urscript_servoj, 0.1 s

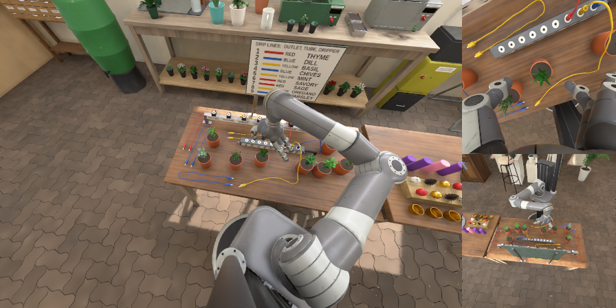R joints 19 92 103 116 136 -129 54, 448 297 199, 8 0 -100, -1 -100 0, 105, tips 0 -65 176, 30 123 159, 0 63 178, -30 124 157. Torso joints 745. Base. Head 35 61. Camera -6 194 857, 40 28 -87, 57 -82 0
servoj([0.3268, 1.5988, 1.7954, 2.0294, 2.3753, -2.2532, 0.9360])
rq_move(79)
set_thumb([0.000, -0.065, 0.176])
set_index([0.030, 0.123, 0.159])
set_middle([0.000, 0.063, 0.178])
set_ring([-0.030, 0.124, 0.157])
set_torso([0.745])
set_base([0.000, 0.000, 0.0000])
set_head([0.6124, 1.0615])

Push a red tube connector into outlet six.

servoj([0.3426, 1.6119, 1.7891, 2.0138, 2.4237, -2.2383, 0.9084])
set_index([0.030, 0.125, 0.157])
set_middle([0.000, 0.064, 0.178])
set_ring([-0.030, 0.124, 0.158])
set_base([0.000, 0.000, 0.0004])
